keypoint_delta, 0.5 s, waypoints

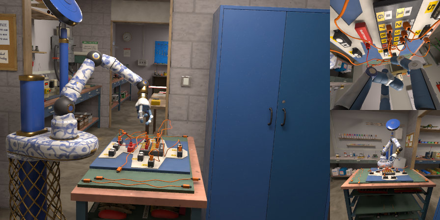R -111 361 1814, 7 80 -59, 74 -44 -51, 33, tips 0 28 103, 20 12 147, -20 12 147. Base. Camera 555, 1 15 99, 100 -4 0

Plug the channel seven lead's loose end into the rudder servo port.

R478489390484489487502530540i500500500m501499500 B500500500
